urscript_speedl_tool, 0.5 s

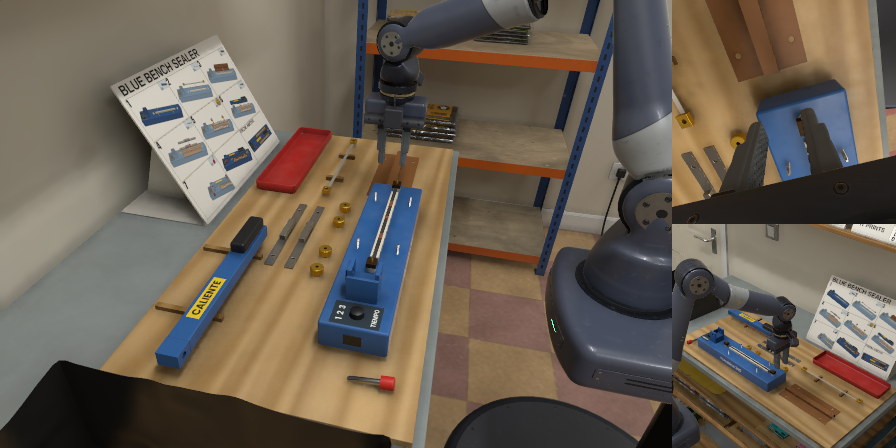R 119 427 908, 1 100 0, 97 -1 -24, 31. Base. Camera 1408, 1 54 84, 100 -2 0

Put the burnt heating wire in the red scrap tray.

speedl(in_tool([-0.254, 0.013, -0.014, 0.00, 0.00, 0.00]), a=5)
rq_move(183)
set_base([0.000, 0.000, 0.000])
